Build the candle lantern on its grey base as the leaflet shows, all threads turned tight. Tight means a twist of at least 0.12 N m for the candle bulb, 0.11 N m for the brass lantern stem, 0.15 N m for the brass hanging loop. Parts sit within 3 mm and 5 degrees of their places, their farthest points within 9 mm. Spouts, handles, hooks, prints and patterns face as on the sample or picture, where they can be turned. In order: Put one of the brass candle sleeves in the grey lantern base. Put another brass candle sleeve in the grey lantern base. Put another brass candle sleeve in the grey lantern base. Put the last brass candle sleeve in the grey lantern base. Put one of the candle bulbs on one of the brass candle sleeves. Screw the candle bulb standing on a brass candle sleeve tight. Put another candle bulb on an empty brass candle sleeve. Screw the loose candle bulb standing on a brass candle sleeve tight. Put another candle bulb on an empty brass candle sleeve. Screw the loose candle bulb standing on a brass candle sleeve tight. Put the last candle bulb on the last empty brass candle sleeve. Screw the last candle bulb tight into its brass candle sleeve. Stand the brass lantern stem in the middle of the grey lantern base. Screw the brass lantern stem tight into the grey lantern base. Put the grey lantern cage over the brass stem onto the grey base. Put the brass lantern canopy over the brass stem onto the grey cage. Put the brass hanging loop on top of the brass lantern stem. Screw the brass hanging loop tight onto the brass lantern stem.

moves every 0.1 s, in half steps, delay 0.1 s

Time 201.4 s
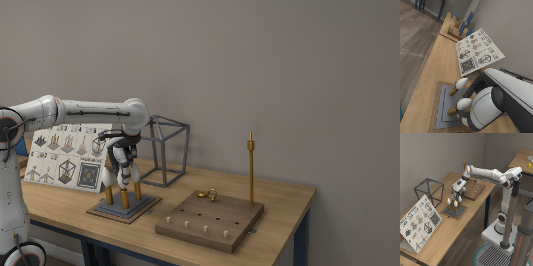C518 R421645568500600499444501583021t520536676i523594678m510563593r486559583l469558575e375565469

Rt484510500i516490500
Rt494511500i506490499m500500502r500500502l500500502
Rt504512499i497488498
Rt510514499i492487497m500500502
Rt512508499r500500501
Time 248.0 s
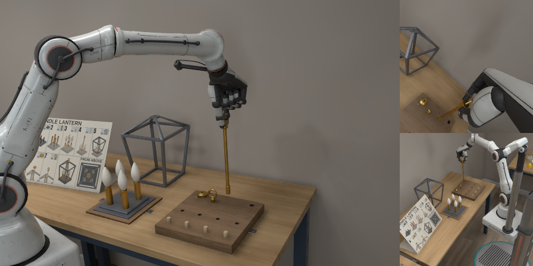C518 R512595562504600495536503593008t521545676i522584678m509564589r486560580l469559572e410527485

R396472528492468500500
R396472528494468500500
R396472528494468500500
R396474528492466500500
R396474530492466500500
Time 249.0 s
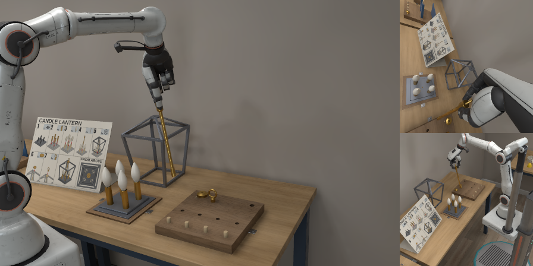C518 R453580578516598486474517595008t521545676i522584678m509564589r486560580l469559572e386518481

R398474526492468500500
R400474526492466500500
R408478523492468500500
R410484523490468500500
R408490523488468502500
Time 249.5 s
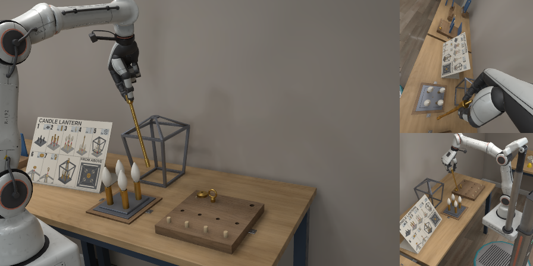C518 R429574584522596486449524583008t521545676i522584678m509564589r486560580l469559572e382517482

R406492525488468502500
R408496525486466502500
R414500521486466502500
R430520517488472502500t503519494
R444542513490476502500
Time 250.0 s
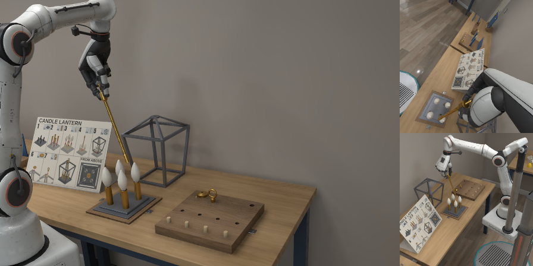C518 R405573591528594482427533560008t521545676i522584678m509564589r486560580l469559572e380519491

R470572506
R492592500
R502596494
R502588496502500500500
R502574496
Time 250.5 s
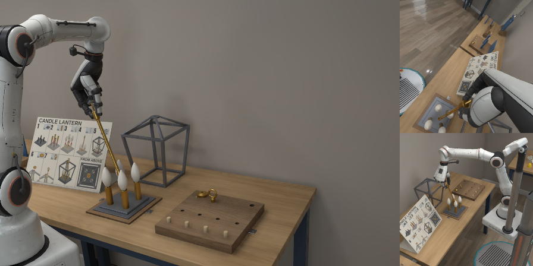C518 R397593593529594480420535549008t522545676i522584678m509564589r486560580l469559572e379520494

R502560496
R502544496
R502530496
R502514496
hold
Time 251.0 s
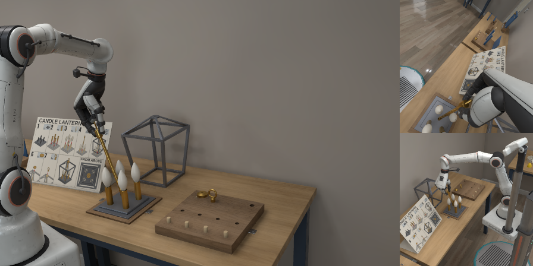C518 R397609593529594481420535549008t522545676i522584678m509564589r486560580l469559572e380521495

hold
hold
hold
hold
hold
R502498494
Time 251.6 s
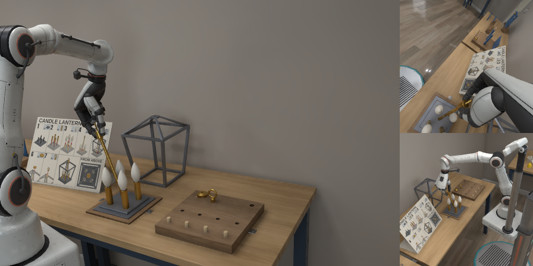C518 R398609593529594481420535549008t522545676i522584678m509564589r486560580l469559572e380521495

hold
hold
hold
R500498498
R498498500
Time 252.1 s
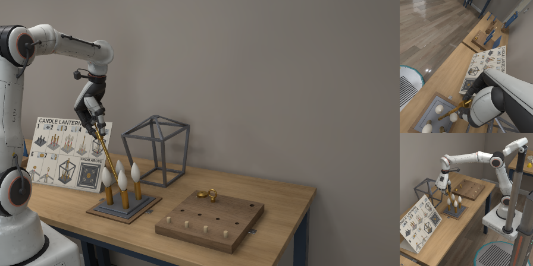C518 R398609593529594481420535549008t522545676i522584678m509564589r486560580l469559572e380521495

R498500500
R498500500
R498500500
R498498500
R500498498
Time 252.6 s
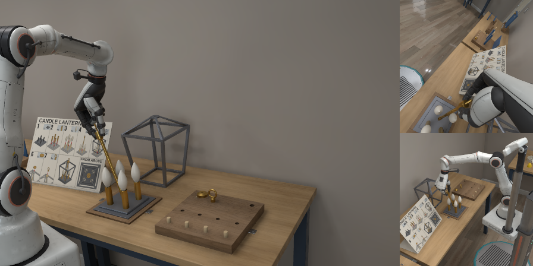C518 R397610594529594481420535549008t522545676i522584678m509564589r486560580l469559572e380521496

hold
hold
hold
hold
R500498496
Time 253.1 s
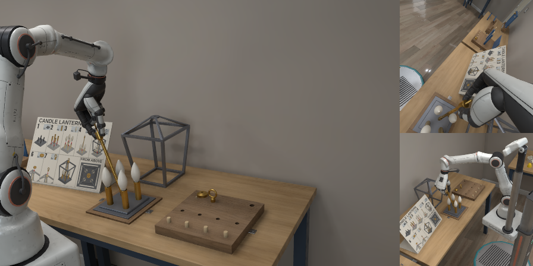C518 R397610594529594481420535549008t522545676i522584678m509564589r486560580l469559572e380521496

hold
R500500496
R500502498
R500502498
R500502496
R500504496
R500504496
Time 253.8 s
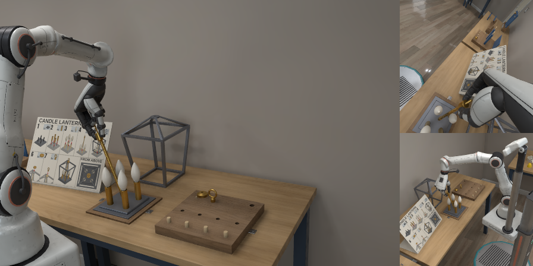C518 R397611594529594481420535549008t522545676i522584678m509564589r486560580l469559572e380521496

hold
hold
hold
R508494492502500504500
R518490486504500508500
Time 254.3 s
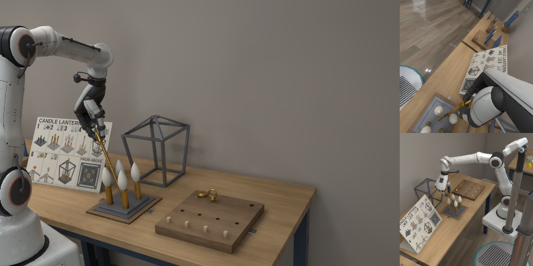C518 R397612594529594481420534549008t522545676i522584678m509564589r486560580l469559572e380521496

R534484477508500512500
R544482469512500516500
R553482463514500522500
R557482459514500524500
R555486461514502522500
